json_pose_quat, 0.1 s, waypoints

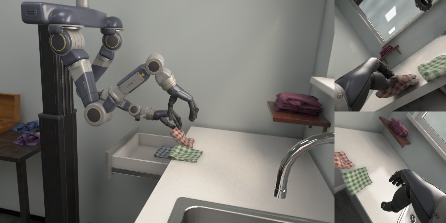R 536 -152 1126, 0 0 -100, 91 42 0, 65, tips 15 7 124, 21 87 126, 4 86 125, -12 87 122, -28 89 109. L 468 129 989, 73 0 -69, -69 0 -73, 0, tips 14 -39 125, 22 -54 126, 5 -54 127, -13 -47 122, -27 -49 110. Base. Camera 749 -1254 1442, -23 94 -25, 97 25 5
{"right": {"position": [0.536, -0.152, 1.126], "rotation": [0.001, -0.536, -0.844, -0.001], "gripper": 0.065, "thumb": [0.015, 0.007, 0.124], "index": [0.021, 0.087, 0.126], "middle": [0.004, 0.086, 0.125], "ring": [-0.012, 0.087, 0.122], "little": [-0.028, 0.089, 0.109]}, "left": {"position": [0.468, 0.129, 0.989], "rotation": [0.279, -0.648, 0.650, -0.281], "gripper": 0.000, "thumb": [0.014, -0.039, 0.125], "index": [0.022, -0.054, 0.126], "middle": [0.005, -0.054, 0.127], "ring": [-0.013, -0.047, 0.122], "little": [-0.027, -0.049, 0.110]}, "base": [0.000, 0.000, 0.000]}

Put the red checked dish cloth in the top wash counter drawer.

{"right": {"position": [0.535, -0.151, 1.126], "rotation": [0.002, -0.541, -0.841, -0.002], "middle": [0.004, 0.087, 0.125], "ring": [-0.012, 0.086, 0.122]}, "left": {"position": [0.459, 0.129, 1.006], "rotation": [0.290, -0.646, 0.645, -0.287], "thumb": [0.021, -0.083, 0.100], "index": [0.018, -0.028, 0.114], "middle": [0.005, -0.040, 0.118], "little": [-0.028, -0.050, 0.110]}, "base": [0.000, -0.001, 0.000]}
